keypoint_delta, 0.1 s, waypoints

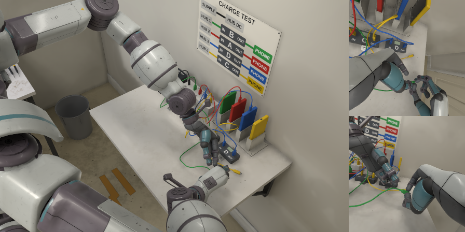R 156 1019 644, 26 82 51, 82 -47 34, 0, tips 24 43 134, 27 69 135, 9 55 80. L 138 992 701, 14 41 -90, -53 -74 -42, 10, tips 21 -37 153, 23 -79 155, 8 -55 93. Base. Camera 1882, 0 73 69, 100 0 0

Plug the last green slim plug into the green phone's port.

R508499502477509490485510495t501510495i501493497m500500500 L496499497500506502510508508t500500501i500500500m500500500 B500500500
